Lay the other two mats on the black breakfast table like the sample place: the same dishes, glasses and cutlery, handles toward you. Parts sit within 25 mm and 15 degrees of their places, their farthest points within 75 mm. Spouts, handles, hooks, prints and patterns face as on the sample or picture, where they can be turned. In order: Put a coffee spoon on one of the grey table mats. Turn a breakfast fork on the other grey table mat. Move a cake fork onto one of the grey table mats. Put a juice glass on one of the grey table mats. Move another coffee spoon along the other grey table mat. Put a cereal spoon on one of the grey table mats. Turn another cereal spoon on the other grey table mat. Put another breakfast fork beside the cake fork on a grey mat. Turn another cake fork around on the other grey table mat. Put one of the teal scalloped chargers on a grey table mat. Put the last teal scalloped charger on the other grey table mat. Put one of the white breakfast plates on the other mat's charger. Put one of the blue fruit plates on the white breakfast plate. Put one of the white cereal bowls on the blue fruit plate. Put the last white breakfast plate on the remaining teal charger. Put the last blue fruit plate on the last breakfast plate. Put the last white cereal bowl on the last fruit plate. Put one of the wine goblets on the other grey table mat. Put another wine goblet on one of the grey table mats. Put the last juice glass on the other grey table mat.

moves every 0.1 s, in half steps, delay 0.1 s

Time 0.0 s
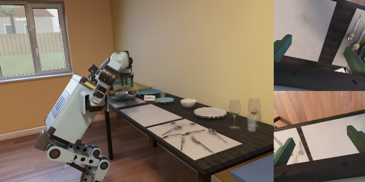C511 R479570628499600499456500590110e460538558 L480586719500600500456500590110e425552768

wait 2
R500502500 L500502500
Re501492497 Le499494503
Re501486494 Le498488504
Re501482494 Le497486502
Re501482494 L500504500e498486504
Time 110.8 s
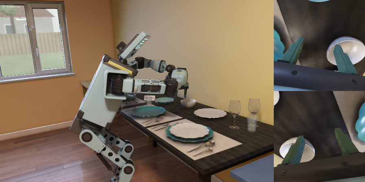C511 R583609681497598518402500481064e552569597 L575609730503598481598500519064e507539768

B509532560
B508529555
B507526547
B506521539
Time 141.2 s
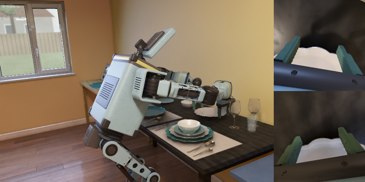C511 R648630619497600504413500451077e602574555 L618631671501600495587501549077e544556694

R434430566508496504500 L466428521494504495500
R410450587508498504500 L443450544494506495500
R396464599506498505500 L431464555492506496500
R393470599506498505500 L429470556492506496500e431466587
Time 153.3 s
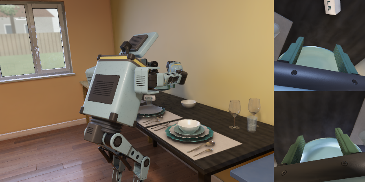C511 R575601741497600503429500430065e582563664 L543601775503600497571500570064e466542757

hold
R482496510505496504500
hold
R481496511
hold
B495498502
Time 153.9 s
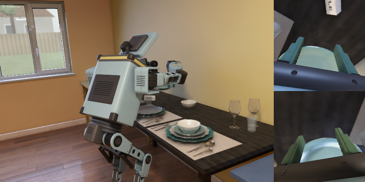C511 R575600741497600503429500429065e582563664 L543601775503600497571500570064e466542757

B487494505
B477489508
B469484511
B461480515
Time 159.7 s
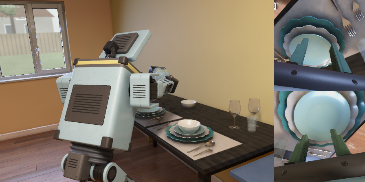C511 R524603679483598508456500410046e553565601 L489604697517598492544500590046e411545666

L500500500
hold
hold
B503501498
B511501490
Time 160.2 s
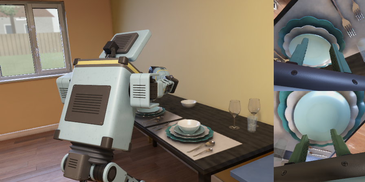C511 R524603679483598508456500410046e553565601 L489604697517598492544500590046e411545666

B523502480
B535503470
B545504462
B552505455
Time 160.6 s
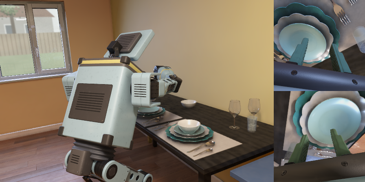C511 R541603685484598509448500414046e563565605 L508604707516598490551500586046e428545682

B558505449
B562504445
B564504444
B563504445
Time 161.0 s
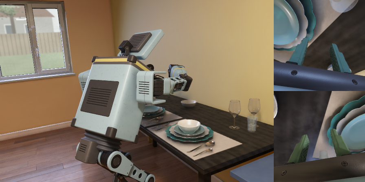C511 R570603692486598512437500423046e578565609 L540604718514598488563500578046e453545702

B559504447
B554504452
B547504458
B538504466
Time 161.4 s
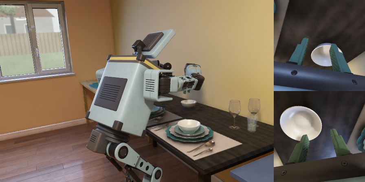C511 R606604695488598514424500435046e602565612 L582604726512598486576500566046e498545727

B528503475
B516502486
hold
hold
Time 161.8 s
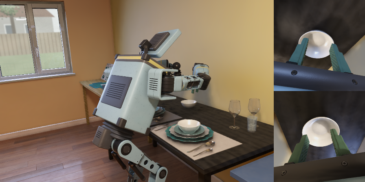C511 R617604695488598514421499439046e609565612 L594604726511598485579501562046e510545732

hold
hold
hold
hold
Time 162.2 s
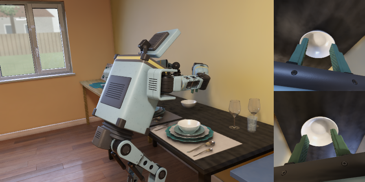C511 R616604694489598514421500438046e608565612 L593604726511598485579500562046e509545732

hold
R508522497495500496500 L504524499504500502500
R517550496493500493500 L512550499509500506500
R518574497494500495500 L514574500507500507500
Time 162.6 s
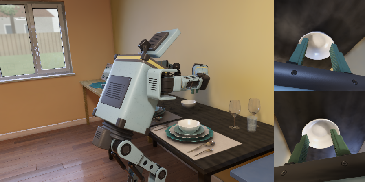C511 R617607694491599512421500438046e608565612 L594607726510599487579500562046e510546731

R515584497495500496500 L512582499506500505500
R506574498496500498500 L504576499
R500558500 L501558502
R500542500 L498542501
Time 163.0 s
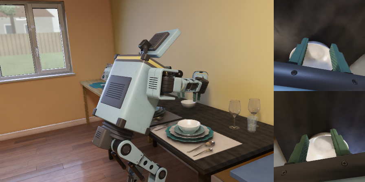C511 R620623693493599509421500438046e606572613 L596624726507599491579500562046e516554728

R500530500 L501530497
R496516508 L506514491
R489506515503498501500 L511504485499502498500
R485500517503496501500 L515500483498504497500
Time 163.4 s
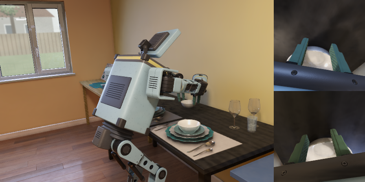C511 R619629695493599509421500438046e605575614 L596629725507599491579500562046e517558728

R487498516 L513500484
R487498514501498502500
hold
hold
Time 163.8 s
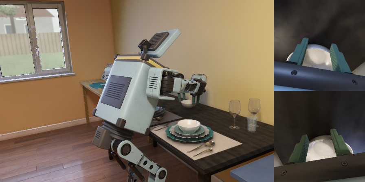C511 R619629696493599509421500438046e603574616 L597629724507599491579500561046e518558727

R485480513 L511480485
R484458511 L510460483
R475432510505498504500 L501432480
R460416506 L487416475
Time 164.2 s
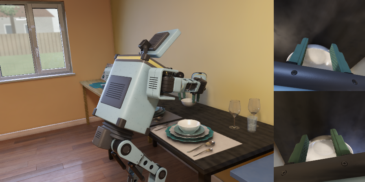C511 R619623696494599508421500438046e604573616 L597624724506599492579500561046e518556727

R433420495505496504500 L460422464495502496500
R410436487 L438438456
R410456487 L438454456e441464534
R427468493e504502495 L454466461e456472521
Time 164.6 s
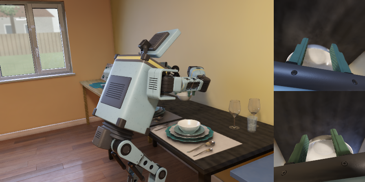C511 R605608691494599509421501439047e609569610 L584609719507599492579500561046e504544735

R454482500e502502499 L479482470
Re499504503
hold
hold
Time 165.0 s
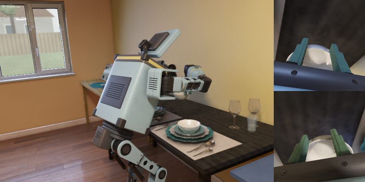C511 R602606689494599508421500438047e610569609 L580607718506599492579500561046e501543736

R482496513 L509494482
B499500500
B493500503
B482500509
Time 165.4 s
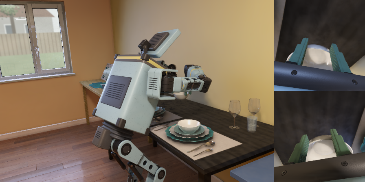C511 R601607689494599508421500438047e609569609 L579607717506599492579500561046e500543736

B470500515
B458500520
B449501524
B443500528
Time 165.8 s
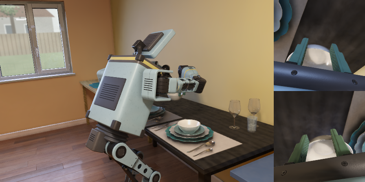C511 R585607686493599508424500435047e600569607 L562607713506599492576500565046e486543729

B439500530
B437500531
B439500529
B443500527
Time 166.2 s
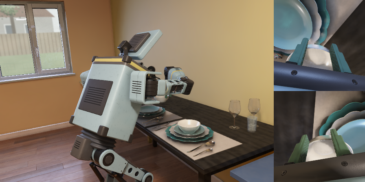C511 R555606677493599507431500428047e578569600 L530607702507599493570500572046e453543712

B450500525
B459500521
B470500515
B482500509
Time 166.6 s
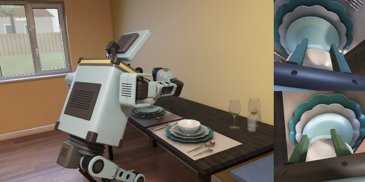C511 R533606668493599507436500423047e560569593 L506607692508599493565500576046e427543695

hold
hold
hold
hold
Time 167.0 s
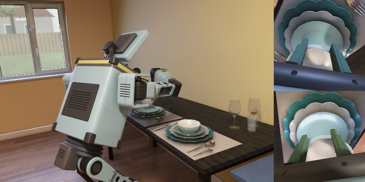C511 R531607668492599506437500422047e556569591 L503607691508599493564500577046e422543691

hold
hold
hold
hold
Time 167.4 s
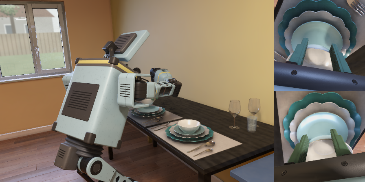C511 R531606668492599507437500422047e556569591 L503607690508599493564500577046e422543691

hold
R481498508 L514498485
R485518510 L515518490
R489538512 L515538494
R489548512 L515546494497500495500
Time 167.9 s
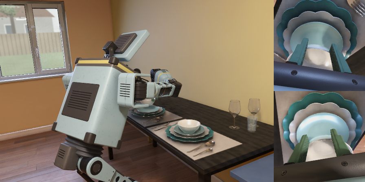C511 R531609668492599507437500422047e556570591 L503610691508599493564500577046e422544691

R488544511 L513542491
R486534507 L512534489
R485524506 L512524489
R485516506 L512516489
